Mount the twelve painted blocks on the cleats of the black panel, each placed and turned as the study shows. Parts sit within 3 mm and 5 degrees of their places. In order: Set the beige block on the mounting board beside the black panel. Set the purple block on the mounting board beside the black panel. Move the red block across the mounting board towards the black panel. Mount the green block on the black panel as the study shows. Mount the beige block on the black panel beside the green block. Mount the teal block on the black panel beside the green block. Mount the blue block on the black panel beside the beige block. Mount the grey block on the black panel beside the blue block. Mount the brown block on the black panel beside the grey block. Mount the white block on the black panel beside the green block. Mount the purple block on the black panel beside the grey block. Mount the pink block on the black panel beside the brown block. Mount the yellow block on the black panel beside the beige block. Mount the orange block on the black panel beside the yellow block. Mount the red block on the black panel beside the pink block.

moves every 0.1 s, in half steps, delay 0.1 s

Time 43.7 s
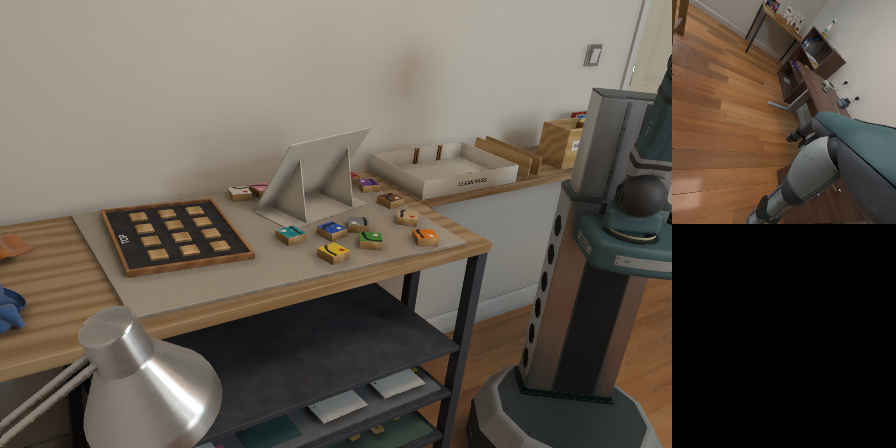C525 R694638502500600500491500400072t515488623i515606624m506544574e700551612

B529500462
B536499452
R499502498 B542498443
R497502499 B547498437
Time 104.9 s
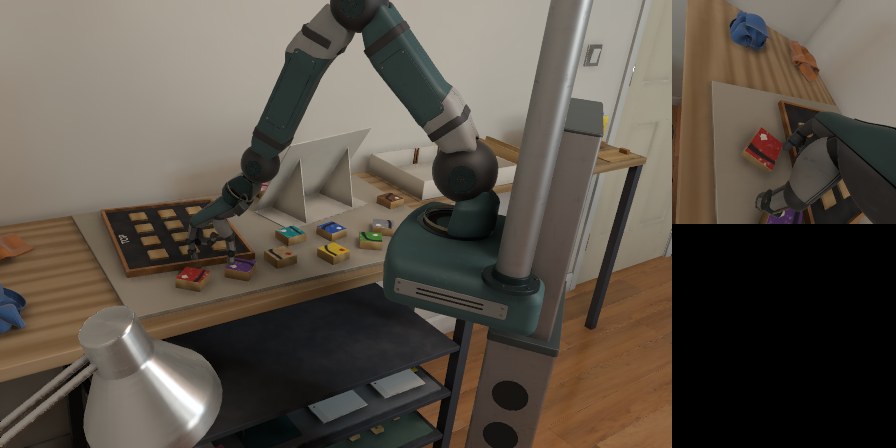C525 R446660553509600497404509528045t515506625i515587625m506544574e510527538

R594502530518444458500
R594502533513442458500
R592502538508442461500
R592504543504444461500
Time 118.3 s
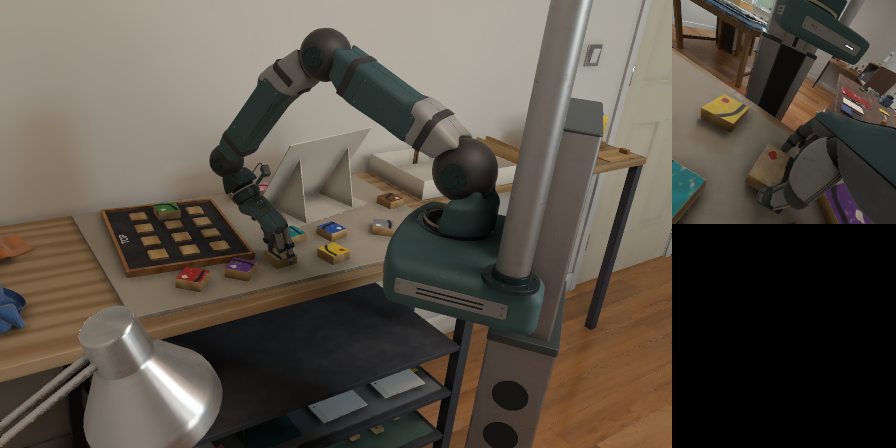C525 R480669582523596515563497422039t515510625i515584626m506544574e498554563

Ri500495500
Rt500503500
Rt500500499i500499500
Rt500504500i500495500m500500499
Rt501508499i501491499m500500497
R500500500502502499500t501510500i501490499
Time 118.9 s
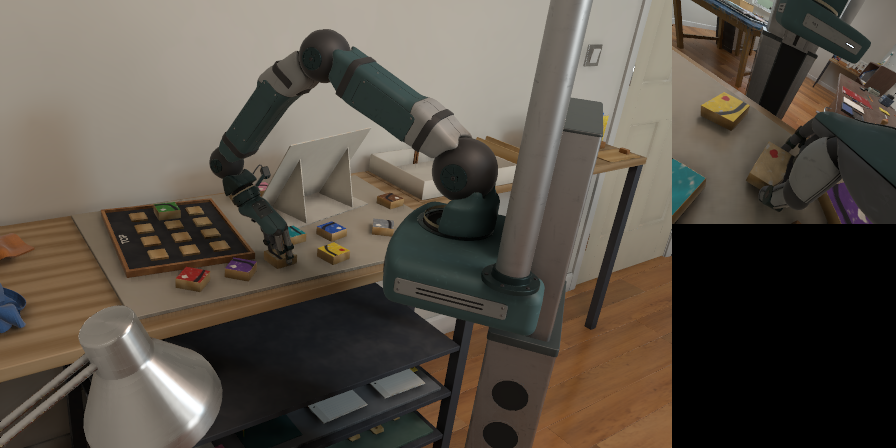C525 R480670582523596516563498422034t515513624i515580626m506544574e497554563

R500500500505508493500t501512499i501489499m500500497
R497502499508516486500m500500497
R495504498514526472500m500500497
R492506498520534462500m500500497
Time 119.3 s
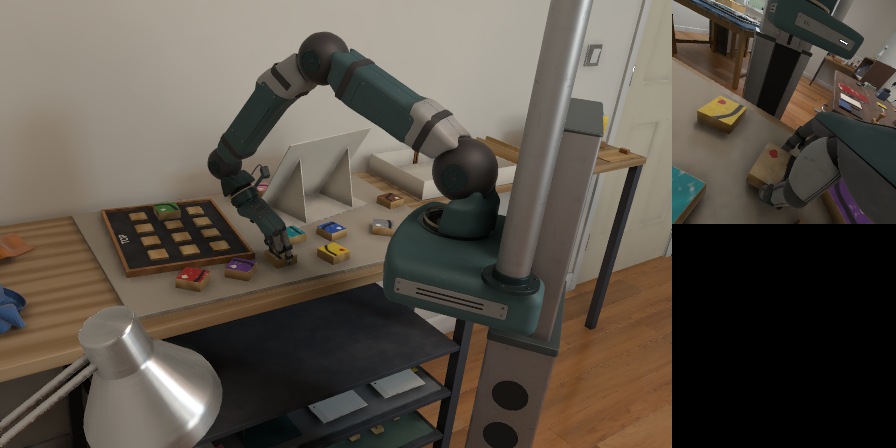C525 R480670582527595517559498419033t515514624i515579626m506544570e496556563

R493506499517528465500
R496502500512518475500m500500497
R498486501507510484500
R496468502506506494500t500511499m500500497
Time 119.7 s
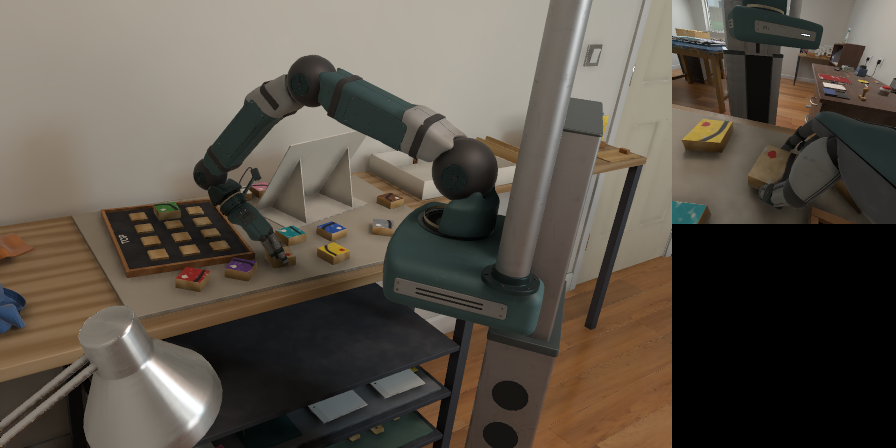C525 R480670582554582520540496408032t515514624i515579626m507544566e492568564

R485450506519512501500
R474442510532522505500
R461460517545534507500
R451482523553544509500
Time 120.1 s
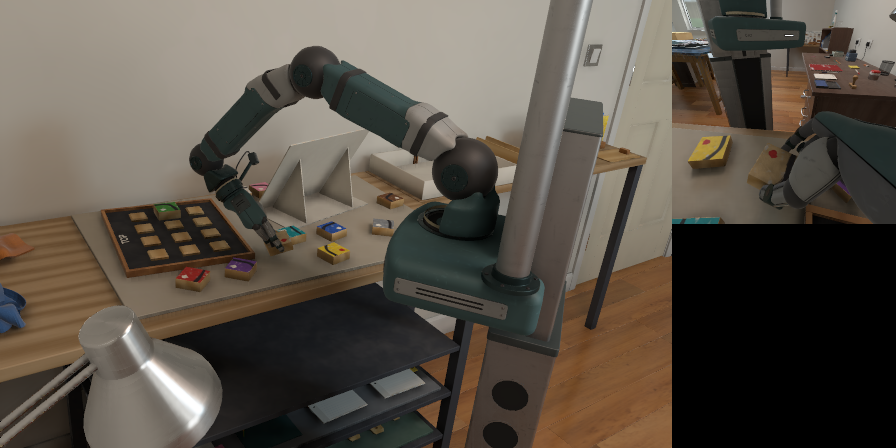C525 R477662583557579524532506406032t515514624i515579626m507544563e494561563

R446496526555552513500
R446500526554556516500
R447500527549560519500
R447500529545562519500
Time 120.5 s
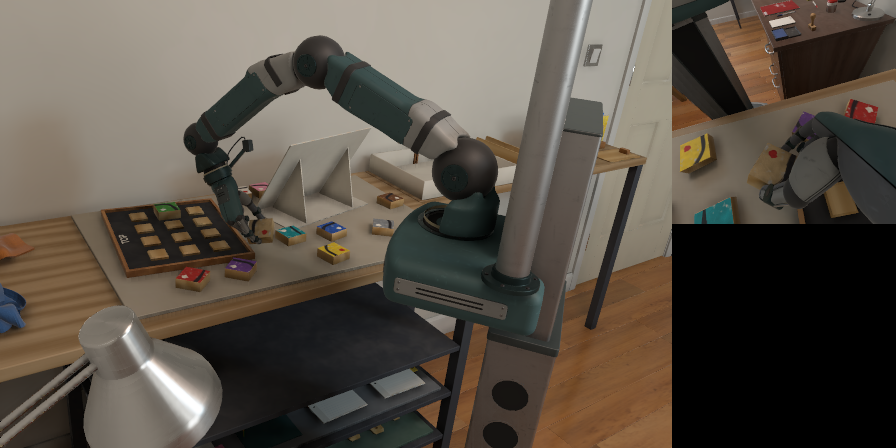C525 R465658589562571534493548413032t515514624i515579626m507544563e495557562

R448500531541564521500
R448500531539566524500
R448498531535568526500
R450496530530570529500
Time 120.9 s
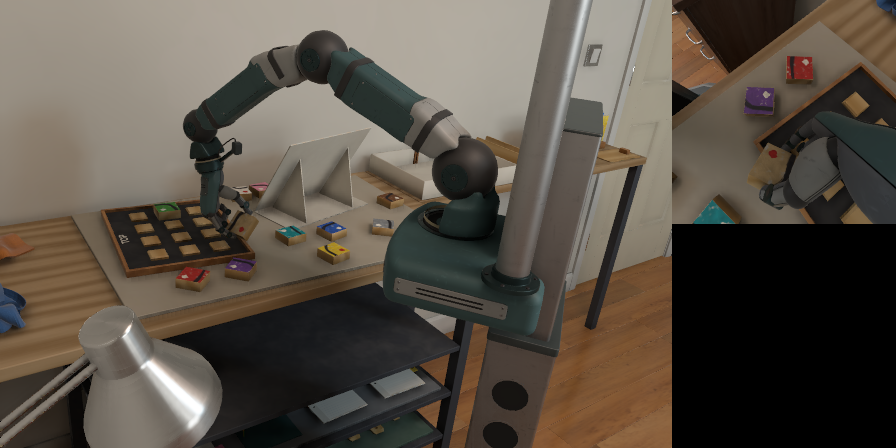C525 R454658594566571525449566446032t515514624i515579626m507544563e497554562

R450498530526570531500
R451498532521570534500
R453496531519570538500
R455498530515570540500
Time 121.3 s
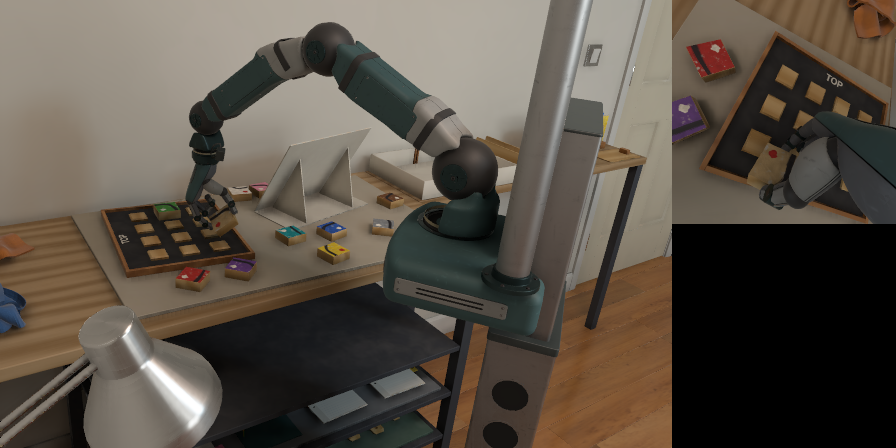C525 R442658600557582507418557495032t515514624i515579626m507544563e499551562

R455496530510570543500
R455498530506568544500
R456498529503566546500
R458500528499564548500
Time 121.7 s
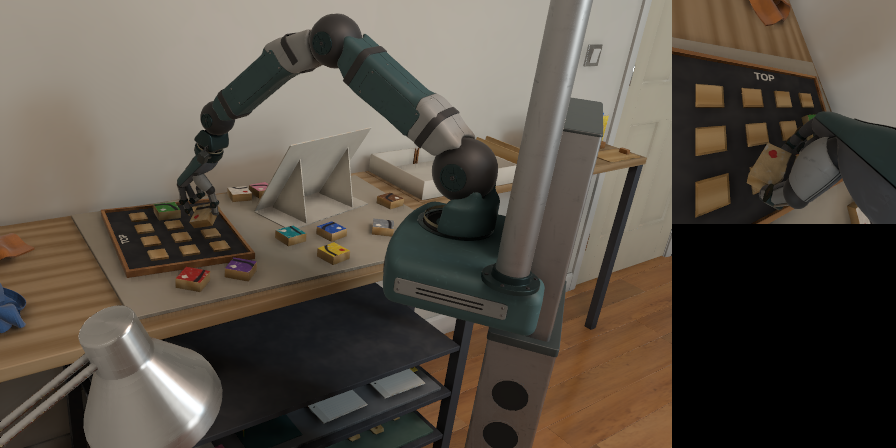C525 R431657606529595490415530543032t515514624i515579626m507544563e502547563

R458502528494560551500
R459504525493558554500
R464504522490550551500
R469506519490540544500
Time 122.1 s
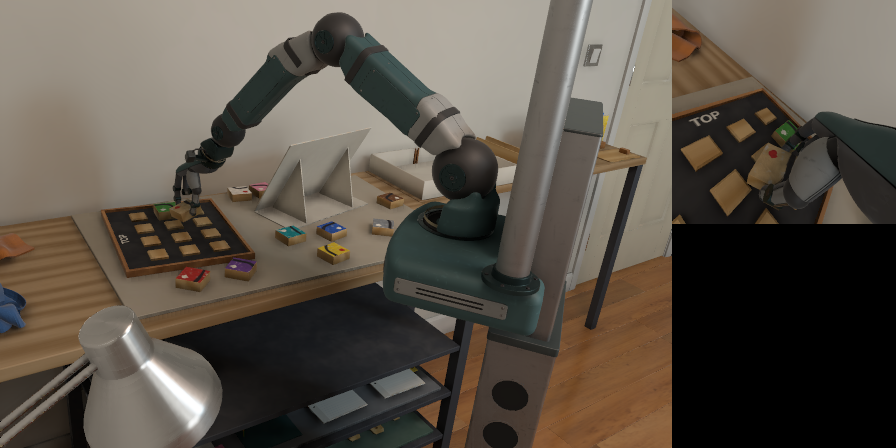C525 R421657611491598483434507575032t515514624i515579626m507544563e503547563

R480510513492526532500
R490512508495512516500
R497508504498504505500
hold
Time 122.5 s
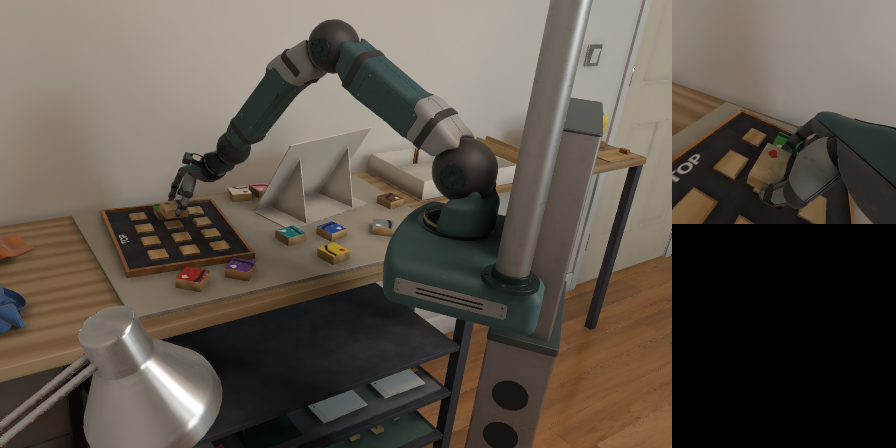C525 R414659614459590483455496589032t515514624i515579626m507544563e501550565

hold
R502500499500500500500
R502502499
R501516502498502501500t502511499m500501499
R501530502
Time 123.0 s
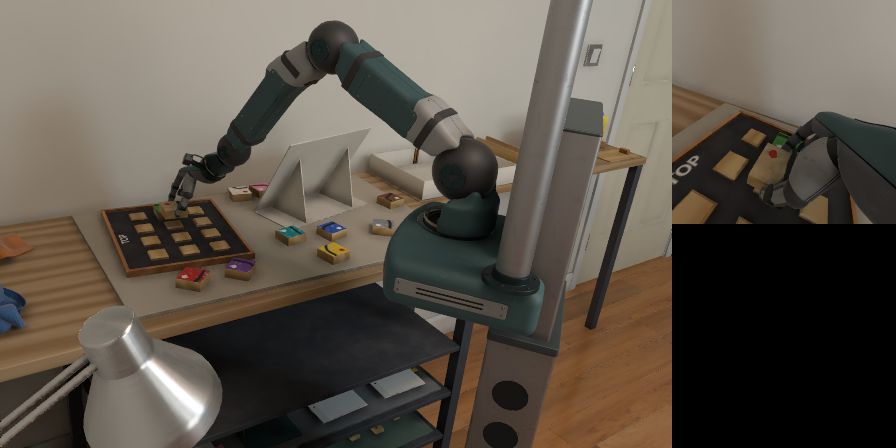C525 R414659614458589484456496590032t515514624i515579626m507544563e501551565

R501530502
R500520500
R500514500
R500512500
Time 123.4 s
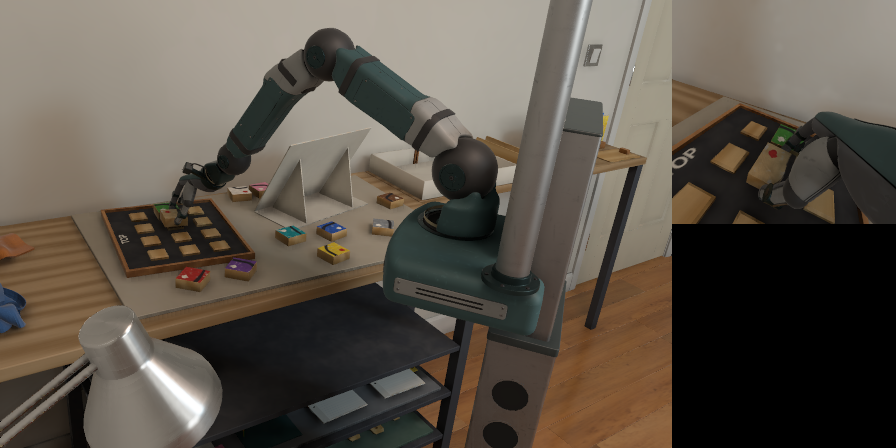C525 R414665615458589483457497590033t516514624i515579626m507545562e499554566

R500510500
R500508500
hold
R500504500t500508499i500491499
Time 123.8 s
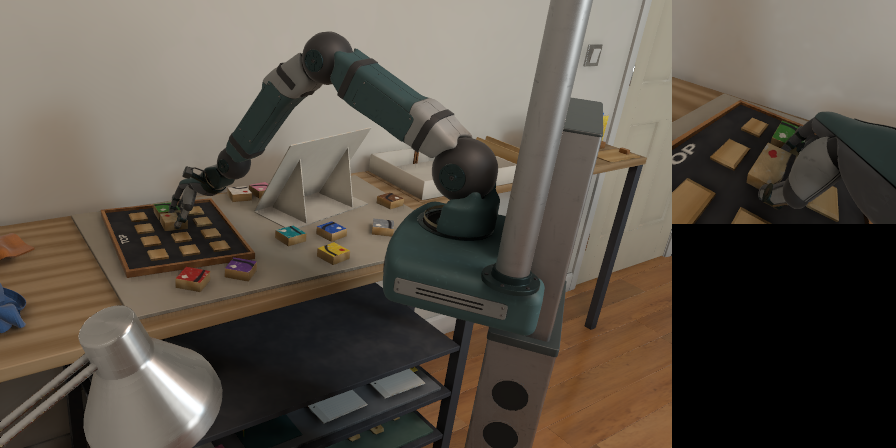C525 R414667615458589483457497590033t516514624i515579626m507545562e499556567

R502502499t500503500i500497500
R501500497t500499500i500501500
R501500497499500498500t500497500i500503500
Rt500496500i500503500
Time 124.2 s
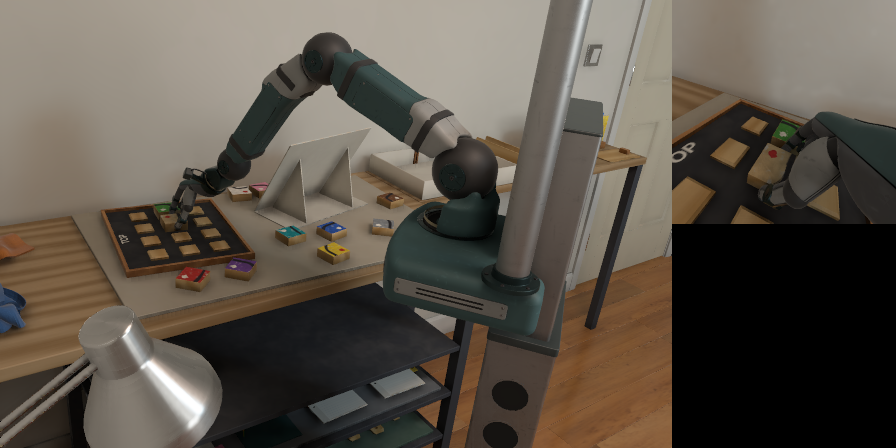C525 R414668614458589483456496590034t516513625i515580626m507545562e499556567

Rt500497500
hold
R500498500m500499505
R500484500m500499506
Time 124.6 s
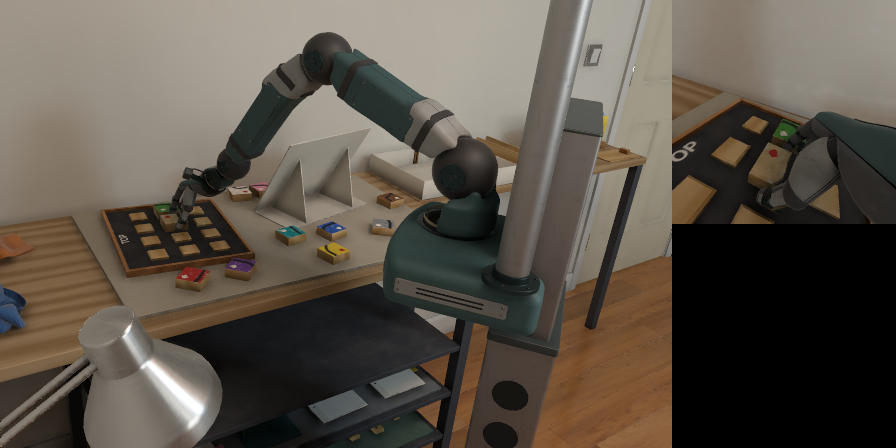C525 R414668614459589483456497590039t516510625i515583626m507545563e499556567

R504472500501500502500t499496500i500504500m500500506
R521466497507498505500m500500506
R542470497515496506500m500500505
R571482495519494501500m500499504
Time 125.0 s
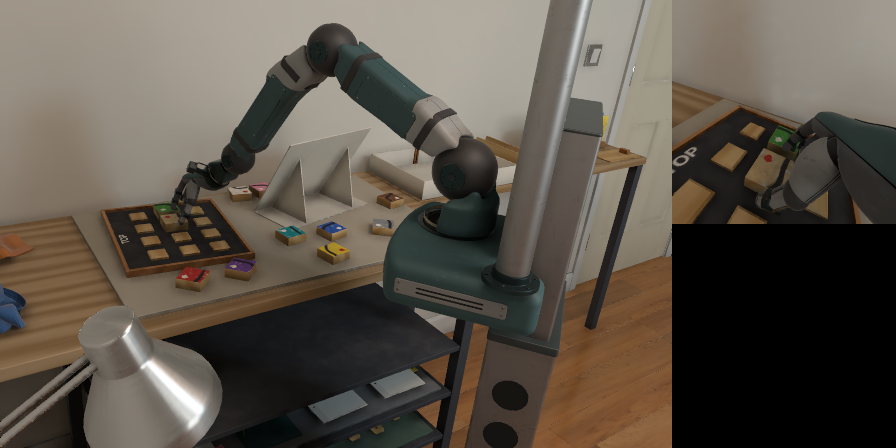C525 R416663614457589485456494590043t515507625i515586626m507544570e501552566

R595494493523492496500
R610498492525490491500
R615500493523492487500
R615500493518492483500
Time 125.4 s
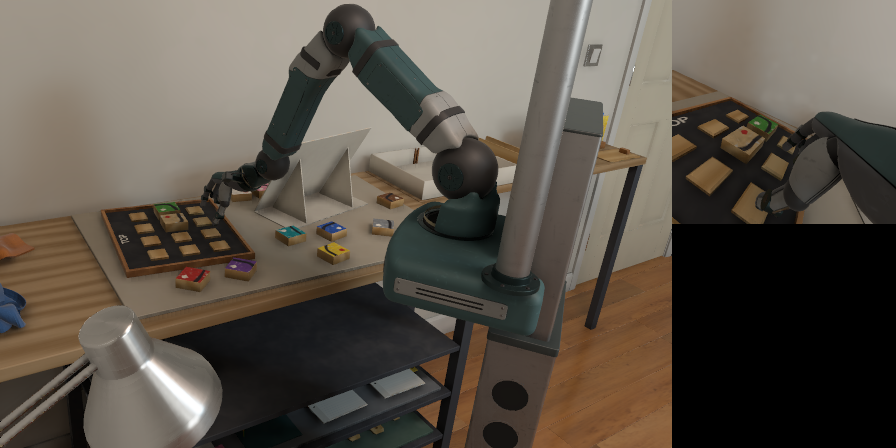C525 R435660614459591497451481585044t515506625i515587626m507543574e508543566

R613500494515492478500
R613500494511492474500
R613500494507494471500
R610500496501494470500
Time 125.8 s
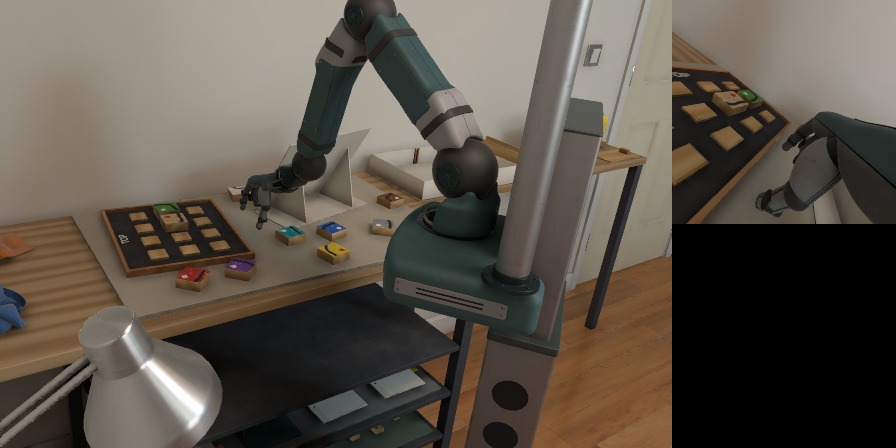C525 R463660612476597507442480579044t515506625i515587626m507543574e517534566

R600500499499494469500
R576500501493496472500
R549502502490498478500
R523500504
